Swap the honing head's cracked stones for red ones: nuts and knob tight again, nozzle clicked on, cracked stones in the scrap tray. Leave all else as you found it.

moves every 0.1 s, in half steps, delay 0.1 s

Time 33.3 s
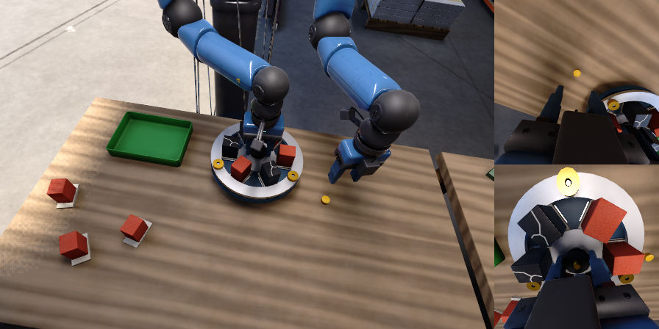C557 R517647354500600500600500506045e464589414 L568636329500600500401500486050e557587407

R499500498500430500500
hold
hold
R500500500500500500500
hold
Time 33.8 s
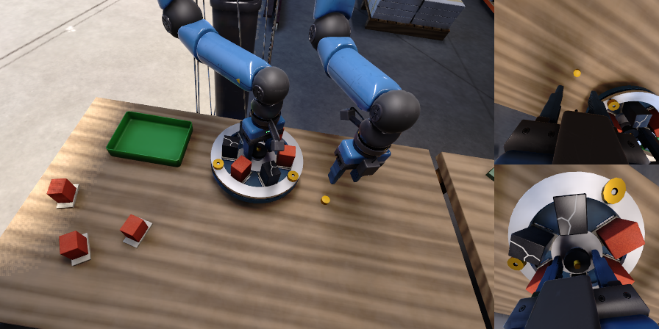C557 R517647354500600500589500546057e464589414 L568636329500600500401500486050e557587407

hold
hold
R500498500498550501500
R500498500499600503500
R500500500500618500500
R500500500500618500500
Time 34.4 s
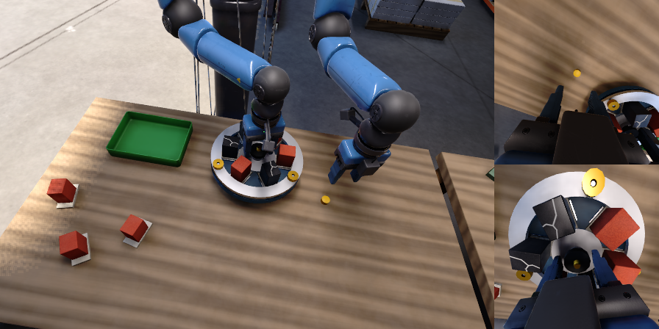C557 R517647354499600500599501511057e464589414 L568636329500600500401500486050e557587407

R500500500500618500500
R500498500500618500500
R500498500500618500500
R500500500500620500500
R501500502500620500500
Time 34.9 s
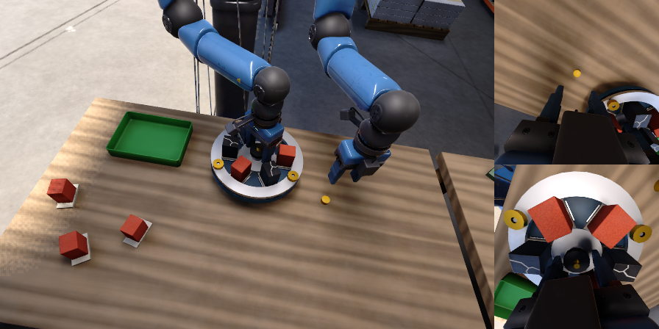C557 R517646354500600500553500416057e464589414 L568636329500600500401500486050e557587407

R501500502500618500500
R500500500500618500500
R500500500500618500500
R500498500500618500500
R500498500500618500500
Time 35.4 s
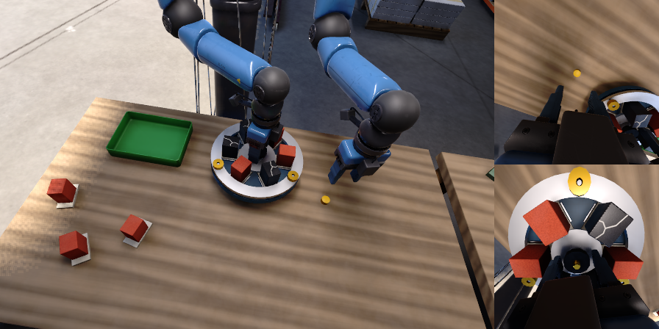C557 R517647354500600500446500416057e464589414 L568636329500600500401500486050e557587407

R500500500500618500500
R500500500500618500500
R500500500500618500500
R500500500500620500500
R500500500500620500500
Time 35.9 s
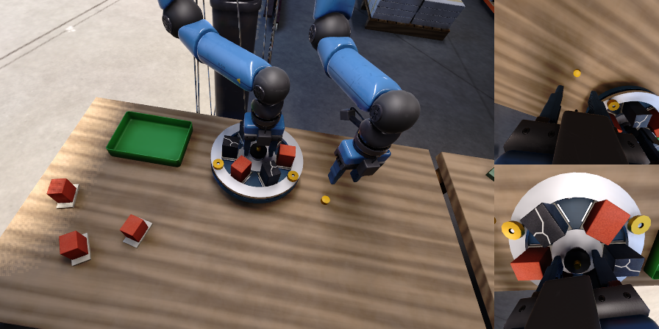C557 R517647354500600500401500511057e464589414 L568636329500600500401500486050e557587407

R498498501500610500477
R498498501500568500500
R500500500500524500500
hold
hold
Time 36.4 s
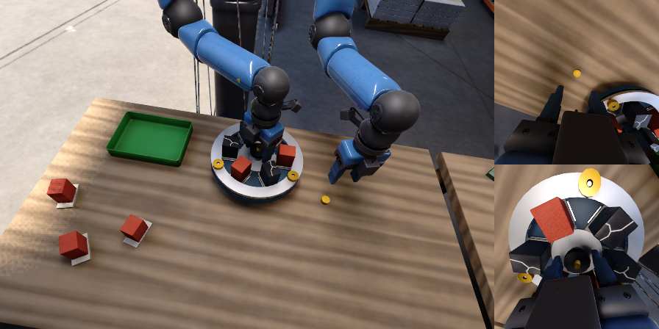C557 R517647354500600500436500577053e464589414 L568636329500600500401500486050e557587407

hold
R500498500497492499500
R500498500497450499500
R500498500500406500500
R500498500500386500500
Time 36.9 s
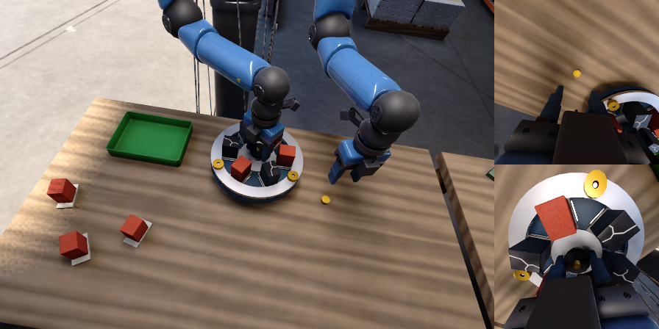C557 R517647354500600500424500565046e464589414 L569636329500600500401500486050e557588407

R500498500499382498500
R500498500500380500500
R500498500500380500500
R500498500500382500500
R500498500500382500500
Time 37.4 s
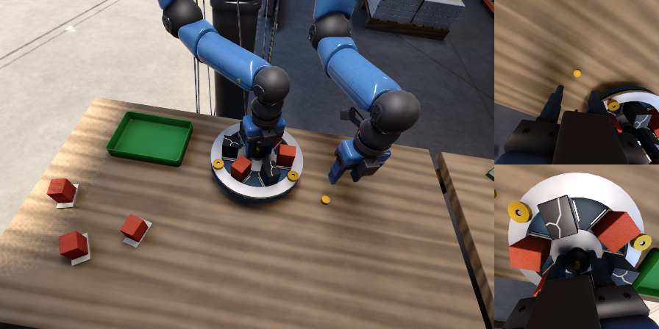C557 R517647354500600500408500461046e464589414 L569636329500600500401500486050e557587407

R500498500502382499500
R500498500500382500500
R500500500500380500500
R498500501500380500500
R498500501500382500500
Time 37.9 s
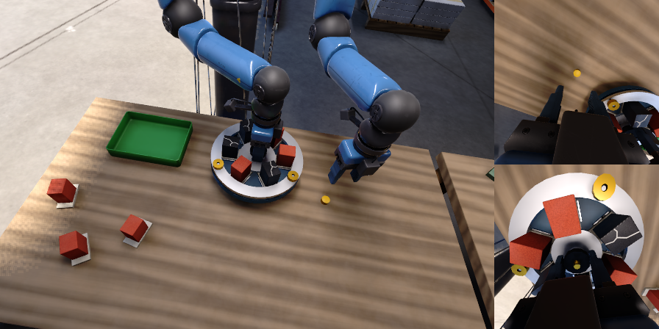C557 R517646354500600500494500400046e464589414 L568636329500600500401500486050e557587407

R499500498501382502500
R499500498501380502500
R499500498501380502500
R499500498501382502500
R499500498501382502500
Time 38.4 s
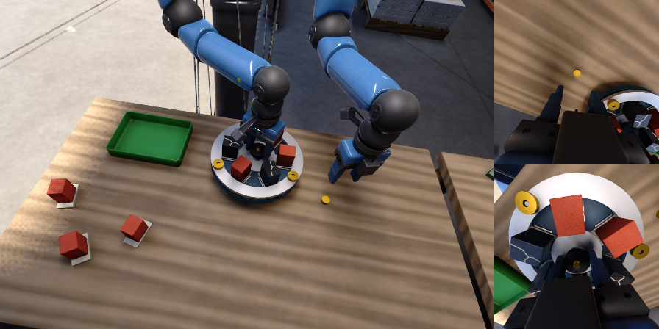C557 R517646354500600500588500452046e464589414 L568636329500600500401500486050e557587407

R499500498500382500500
R499500498498390501510
R499500498498430501500
hold
hold
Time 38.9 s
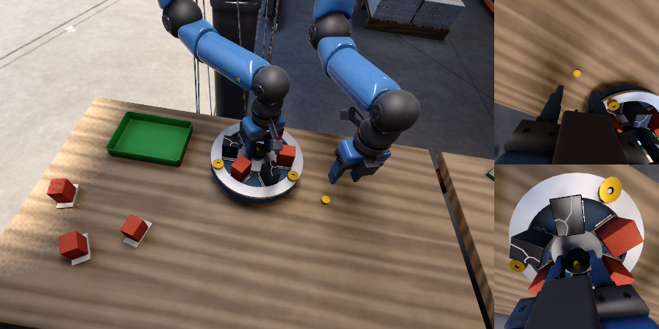C557 R517646354500600500589500545046e464589414 L568636329500600500401500486050e557587407

hold
hold
hold
hold
R501498502500548500500
R501498502500598500500
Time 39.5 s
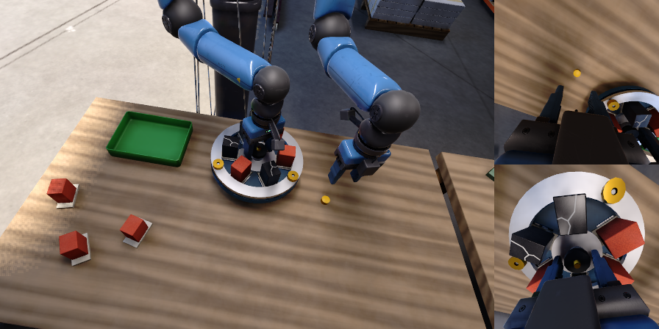C557 R517646354500600500591500541056e464589414 L568636329500600500401500486050e557587407

R500498500500616500500
R500500500502618499500
R500500500500620500500
R500500500500620500500
R500498500500618500500
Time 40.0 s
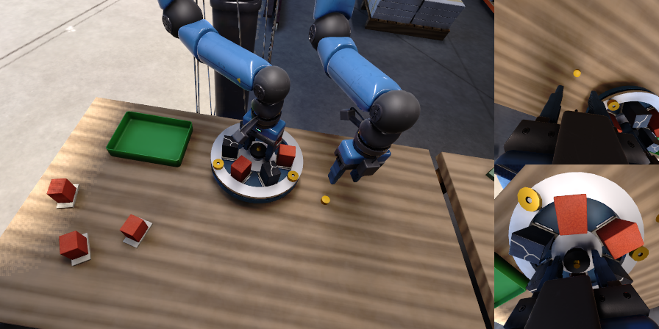C557 R517646354500600500578500438056e464589414 L568636329500600500401500486050e557587407

R500498500500618500500
R500500500500618500500
R500500500500618500500
R500500500500620500500
R500500500500620500500
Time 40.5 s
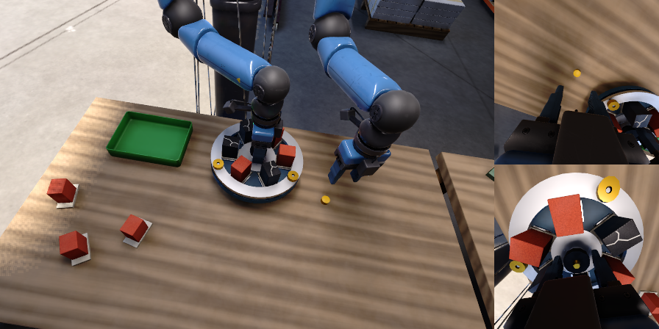C557 R517646354500600500478500402056e464589414 L568636329500600500401500486050e557587407

R501500502500618500500
R500498500500618500500
R500498500500618500500
R500500500500618500500
R500500500500618500500
